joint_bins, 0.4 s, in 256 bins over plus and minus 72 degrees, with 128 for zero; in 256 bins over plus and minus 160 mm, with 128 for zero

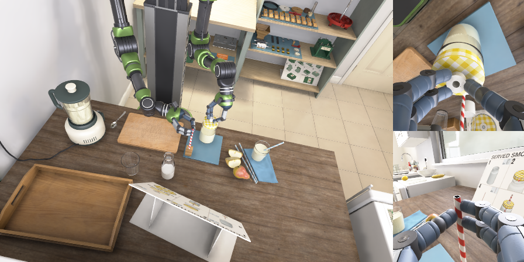R joints -35 17 60 99 -57 -16, 553 266 185, 63 77 0, 77 -63 0, 3, tips 0 -10 145, 12 10 147, -12 10 146. L joints 27 -9 125 1 -76 -152, 440 353 167, 19 -26 -95, 67 74 -7, 13, tips 0 15 145, 12 -17 146, -12 -14 146. Torso joints 666. Base. Camera 1220 290 1010, -63 0 -78, -15 98 12

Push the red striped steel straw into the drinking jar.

128 128 128 128 128 128 0 128 128 128 128 128 128 128 128 128 112 136 122 103 114 131 0 128 128 128 128 128 128 128 128 128 128 128 128 128
